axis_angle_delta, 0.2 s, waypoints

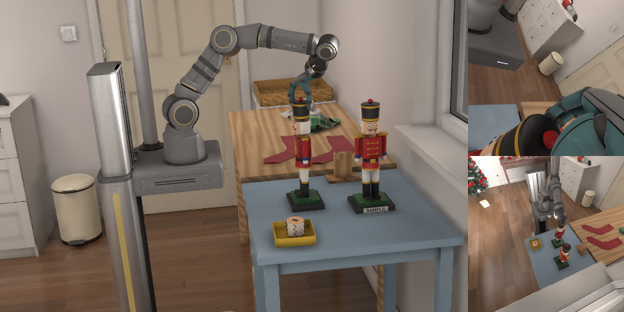R 444 6 347, -1 0 -100, -61 79 1, 49, tips 13 6 105, 18 68 105, 3 67 105. Base. Camera 139 -1852 822, 4 95 -32, 99 -7 -8

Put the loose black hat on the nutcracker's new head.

position: -0.1 0.0 -0.4; gripper: 3.4; thumb: 0.1 2.3 -0.3; index: -0.1 -1.4 -0.2; middle: 0.1 -0.9 -0.2
base: 0.0 0.0 0.0
